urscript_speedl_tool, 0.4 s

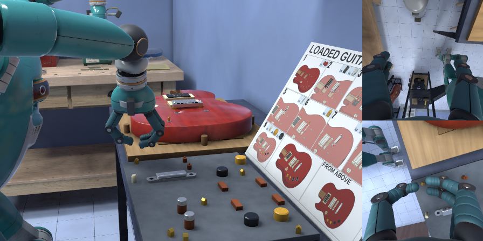R -98 313 857, 0 97 26, 100 0 -2, 12, tips 0 -15 129, 12 14 131, -12 14 131. L -296 183 1548, 0 100 0, 22 0 -98, 126, tips 0 75 145, 12 -74 147, -12 -74 147. Base. Camera 1209, 0 29 96, 100 0 0

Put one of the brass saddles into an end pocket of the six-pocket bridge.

speedl(in_tool([-0.017, -0.001, 0.038, 0.01, 0.00, -0.02]), a=5) # right
rq_move(230) # right
set_thumb([0.000, 0.000, 0.000]) # right
set_index([0.000, 0.000, 0.000]) # right
set_middle([0.000, 0.000, 0.000]) # right
speedl(in_tool([0.000, 0.000, 0.000, 0.00, 0.00, 0.00]), a=5) # left
rq_move(0) # left
set_thumb([0.000, 0.000, 0.000]) # left
set_index([0.000, 0.000, 0.000]) # left
set_middle([0.000, 0.000, 0.000]) # left
set_base([0.000, 0.000, 0.000])
